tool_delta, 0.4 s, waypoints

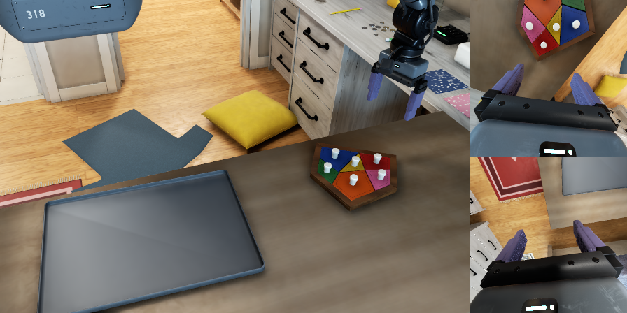R -422 277 372, 0 100 0, 94 0 33, 94. L 367 551 863, 0 100 0, -61 0 79, 94. Base. Camera 717, 0 64 77, 100 -1 0

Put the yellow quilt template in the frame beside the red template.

done
